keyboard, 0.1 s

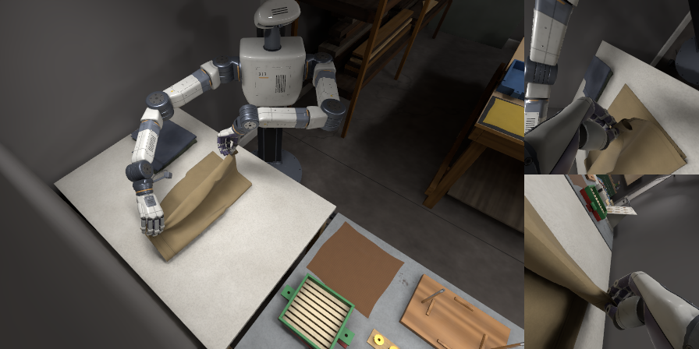R -415 962 482, -21 88 -42, 65 -20 -73, 1, tips 18 46 120, 25 63 126, 4 61 125, -12 56 122, -28 56 109. L -148 896 804, -14 93 -34, 72 -15 -68, 0, tips 18 -47 123, 21 -61 128, 4 -52 125, -13 -47 122, -28 -49 109. Base. Camera 1061, -1 80 61, 100 2 0

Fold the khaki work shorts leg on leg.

R> a2 f4 w2 x1 L> a5 f8 w6
